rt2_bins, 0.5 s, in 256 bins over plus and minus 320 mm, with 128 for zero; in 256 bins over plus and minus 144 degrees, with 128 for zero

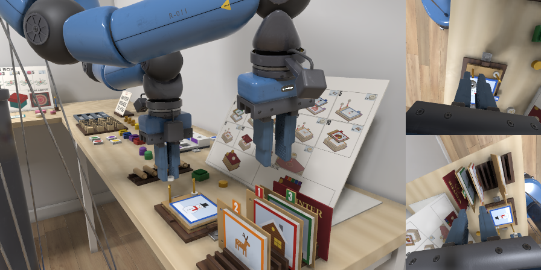R 659 -239 173, 1 20 -98, -86 -50 -11, 24. L 457 -126 84, 0 0 -100, 75 66 0, 14. Base. Camera 632 -674 317, -18 95 -26, 98 18 -2

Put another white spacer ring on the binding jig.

0 128 128 128 128 128 128 191 126 130 124 128 128 128 223 128 128 128
